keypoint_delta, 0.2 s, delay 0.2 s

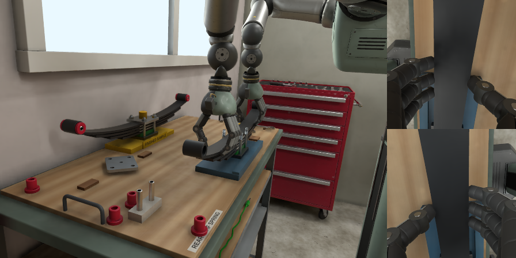R 228 236 1064, 8 99 11, 91 -3 -41, 39, tips 0 -29 144, 23 28 146, 0 28 146, -23 28 146. L 68 236 710, -2 99 -13, -91 3 41, 39, tips 0 29 144, 23 -28 146, 0 -28 146, -23 -28 146. Base. Camera 343, 1 26 97, 100 -5 0

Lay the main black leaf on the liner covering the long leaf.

R501502500513499493486500506t500531488i500482495m500482495r500483495 L501501500514500495487501507t500470487i500517495m500518495r500517495 B500500500
